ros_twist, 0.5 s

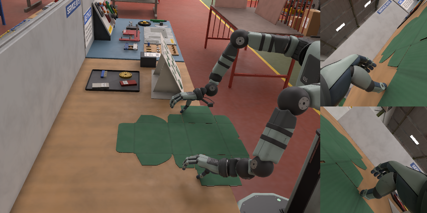R 632 -209 31, 55 12 -82, 81 17 57, 52, tips 12 5 105, 18 69 106, 3 70 105, -10 71 102. L 622 247 31, 52 -23 -82, -75 34 -57, 51, tips 13 -6 105, 18 -69 106, 3 -70 105, -10 -71 102. Base. Camera 831 1033 747, -8 -87 -49, -100 5 7

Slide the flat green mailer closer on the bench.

right_twist: {linear: {x: 0.002, y: -0.001, z: -0.001}, angular: {x: 0.00, y: 0.00, z: 0.00}}
right_gripper: {position: 0.051}
right_thumb: {thumb_x: -0.001, thumb_y: 0.011, thumb_z: 0.000}
right_index: {index_x: 0.000, index_y: 0.000, index_z: 0.000}
right_middle: {middle_x: 0.000, middle_y: 0.000, middle_z: 0.000}
right_ring: {ring_x: 0.000, ring_y: 0.000, ring_z: 0.000}
left_twist: {linear: {x: 0.003, y: -0.001, z: -0.002}, angular: {x: 0.00, y: 0.00, z: 0.00}}
left_gripper: {position: 0.052}
left_thumb: {thumb_x: -0.001, thumb_y: -0.010, thumb_z: 0.001}
left_index: {index_x: 0.000, index_y: 0.000, index_z: 0.000}
left_middle: {middle_x: 0.000, middle_y: 0.000, middle_z: 0.000}
left_ring: {ring_x: 0.000, ring_y: 0.000, ring_z: 0.000}
cmd_vel: {linear: {x: 0.003, y: -0.001}, angular: {z: 0.000}}
